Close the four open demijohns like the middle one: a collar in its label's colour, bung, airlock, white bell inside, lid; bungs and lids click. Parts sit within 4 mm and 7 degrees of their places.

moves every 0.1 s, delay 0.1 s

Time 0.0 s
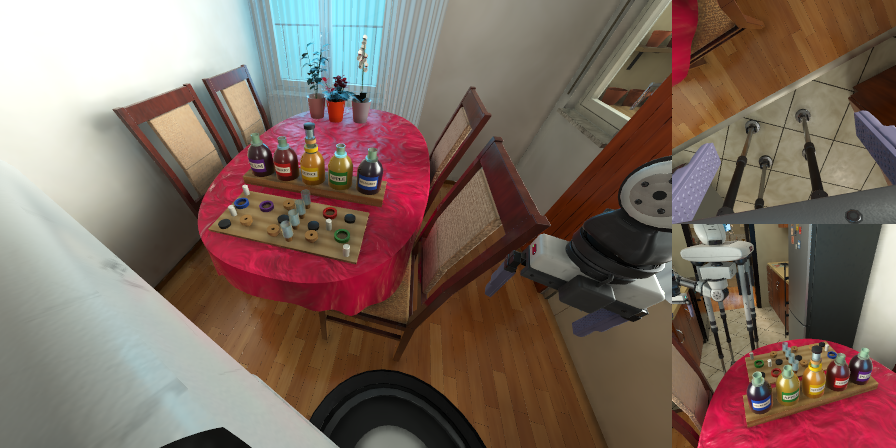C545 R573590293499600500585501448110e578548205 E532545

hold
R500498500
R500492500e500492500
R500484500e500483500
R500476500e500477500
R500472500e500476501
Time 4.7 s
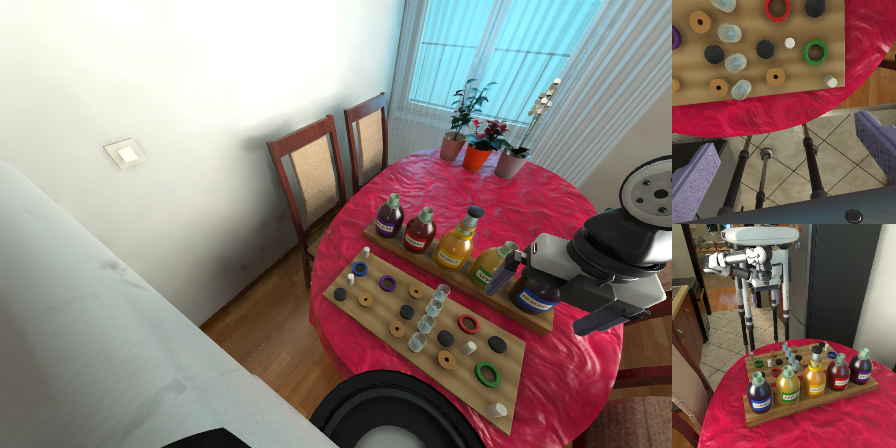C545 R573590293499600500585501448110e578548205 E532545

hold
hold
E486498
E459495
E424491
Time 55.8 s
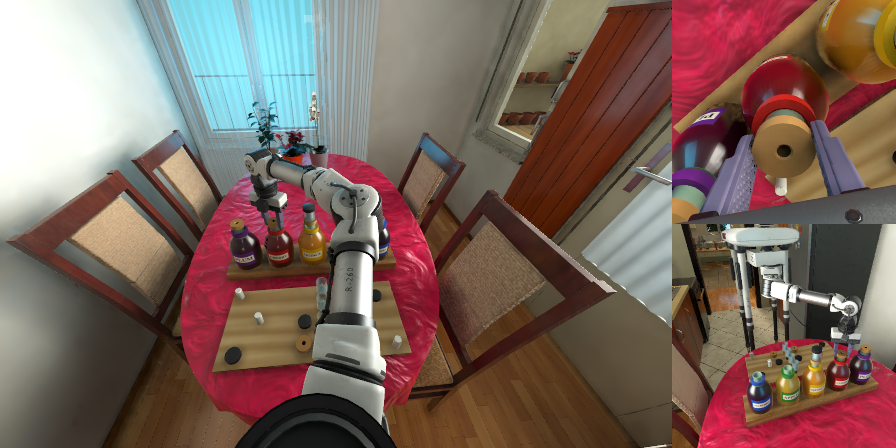C540 R442629402500600501594500465051e506565338 E489540

R500497500
R500487499
R500475497
R501466492500502500500
R503465485500504500504e509478494
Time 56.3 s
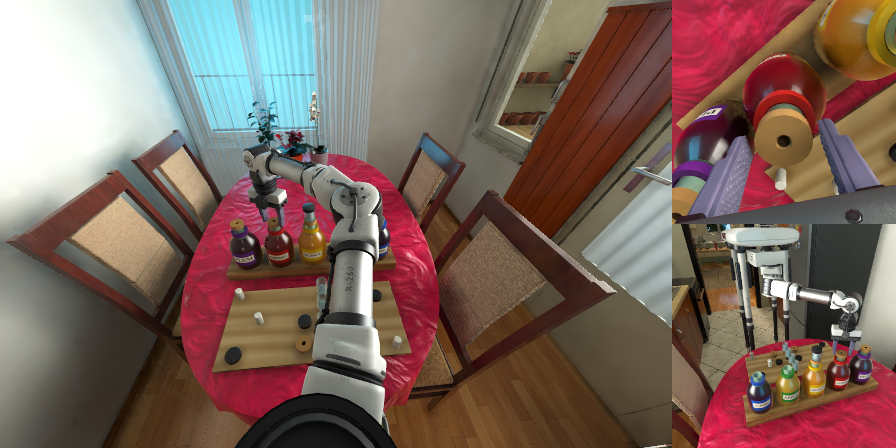C540 R442624402500600500594500465055e506563337 E489540

R507475474500505500500e521477490
R512487463500504500500e532480487
R517496455500505500500
R519500451499505500500e542495484
R520502449499506500500e542504485
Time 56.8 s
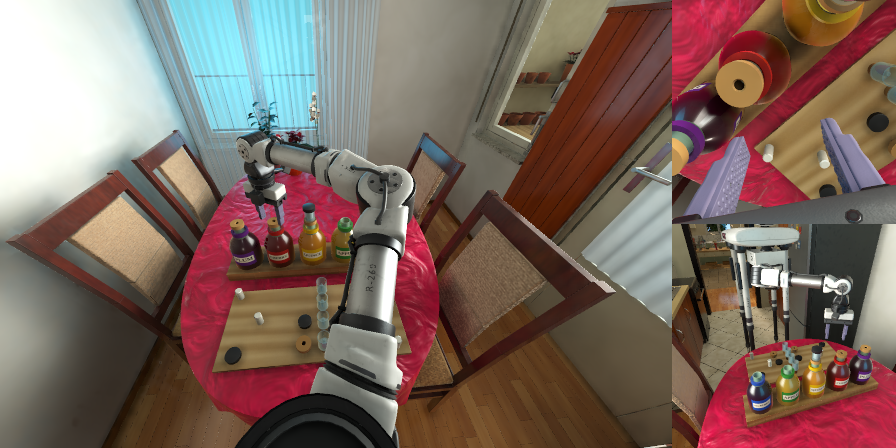C540 R447613387500600501591500458059e519552331 E489540

R520504449499506500500e539502483
R519504449500506500500e536496480
R519506449500505500500e533494478
R520508450499505500500e531494477
R520511451499505500500e531507480
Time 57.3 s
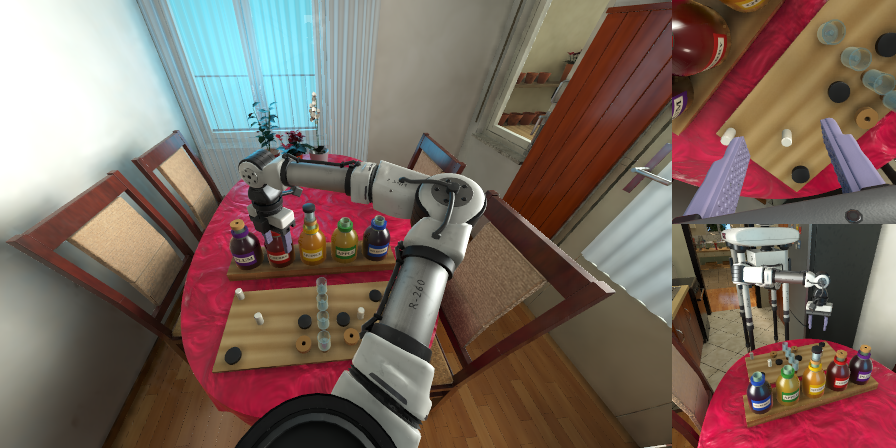C540 R457614360500600501586501449059e539551322 E489540

R519516452499506500500e530519484
R518522454499506500500
R517529458499506500500
R515535462500505500500
R513541467500505500500
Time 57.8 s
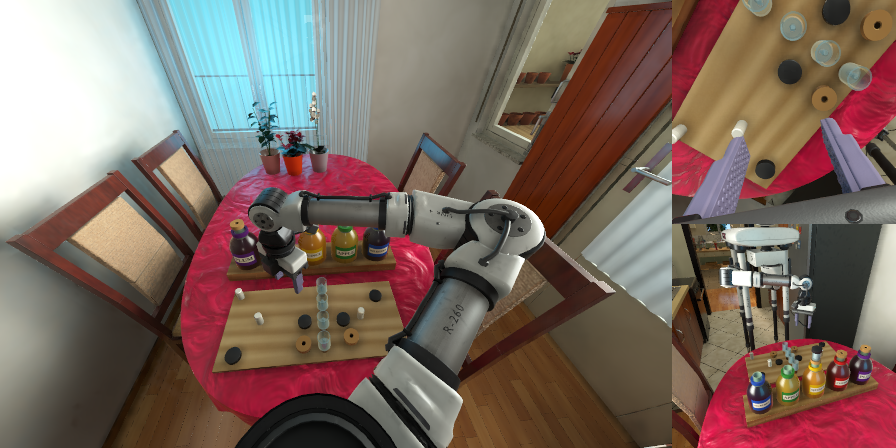C540 R467624335500600500580500440059e554557312 E489540

R510545473500506500500e511516494
R508548479499506500500e506518499
R507550484499505500500e503523502
R505552490500505500500e501527505
R503551494500505500500e498528507
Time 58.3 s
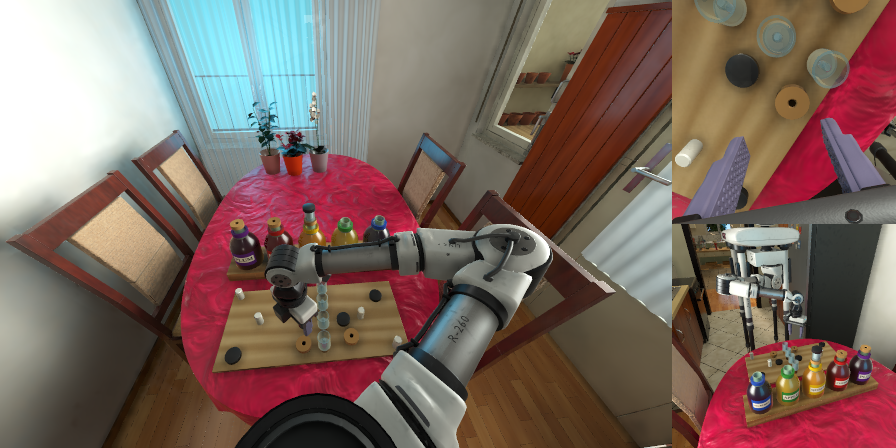C540 R472647322500600500574500433059e559567310 E489540

R501541497500504500500
R501529498
R501515499
hold
hold
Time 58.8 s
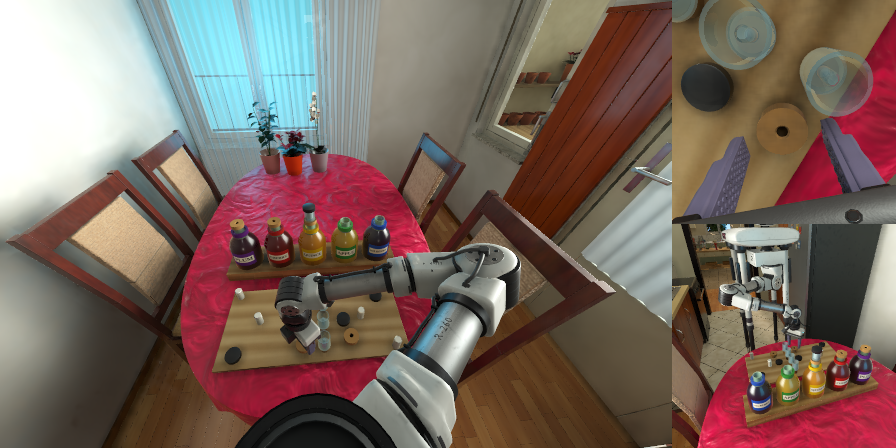C540 R473666320500600500570500429059e558578312 E489540

hold
hold
R499508500
R498516500
R498518500
R499515500
